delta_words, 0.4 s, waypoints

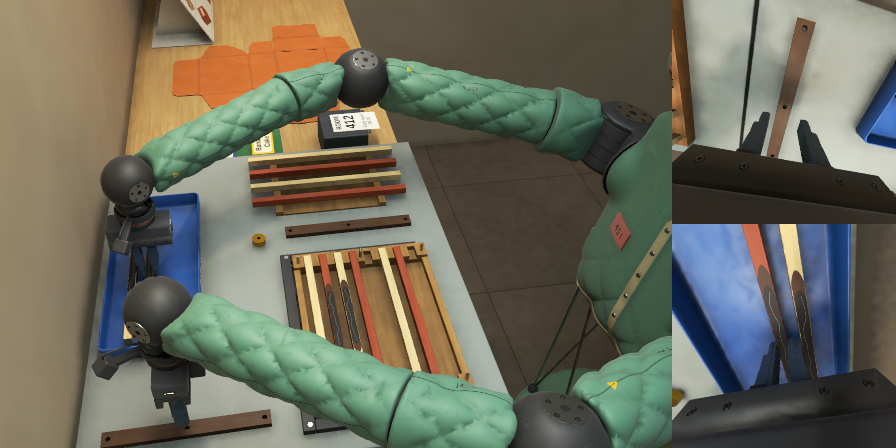R -351 944 933, 0 100 0, -99 0 -16, 13. L -226 888 595, 0 100 0, -17 0 99, 40. Camera 966, 0 67 75, 100 0 0

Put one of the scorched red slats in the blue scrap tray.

R down 2 near 1 tipaway 0 open 15 L right 0 tipaway 0
